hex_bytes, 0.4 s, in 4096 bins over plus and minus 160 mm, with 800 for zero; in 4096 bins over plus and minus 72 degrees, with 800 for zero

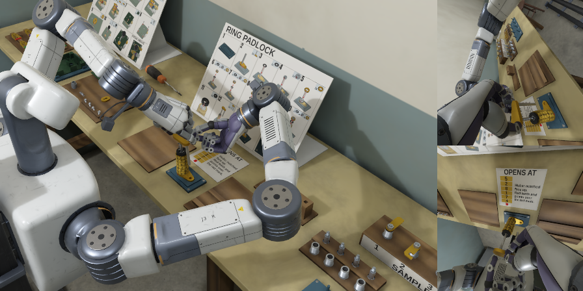R -55 795 992, -100 2 -7, 2 100 0, 0, tips 15 42 124, 17 51 125, 6 44 68, -10 42 60, -21 41 55. L -84 786 974, 27 87 42, -84 0 54, 36, tips 15 -12 124, 15 -82 126, 6 -43 75, -10 -40 66, -22 -39 60. Base. Camera 952, 1 64 77, 100 -1 0

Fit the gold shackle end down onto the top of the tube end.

81C8117AE800800800FE980080080080C802802800800800800800800800800800800800800800800800A02800800800800800800800800800800800800800800800800800800
